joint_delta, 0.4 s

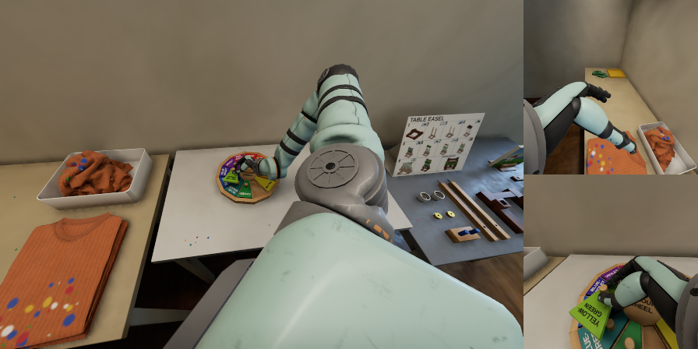R joints 64 86 -124 117 -23 -59 -133, 402 -384 83, 57 54 -61, 64 -77 -8, 4, tips 13 25 104, 13 48 105, 6 37 55. L joints 91 88 -44 124 -139 103 -83, 464 239 559, 59 -52 -61, -63 -77 5, 81, tips 13 10 103, 18 -89 104, 3 -89 105. Torso joints 329. Base. Head -54 50. Camera 61 -63 633, 34 -52 -78, -81 -58 4

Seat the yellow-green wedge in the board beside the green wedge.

R448580505442050663670496t501506498i501494498m500500500 L501499499499499501499500 B500500500 E501500
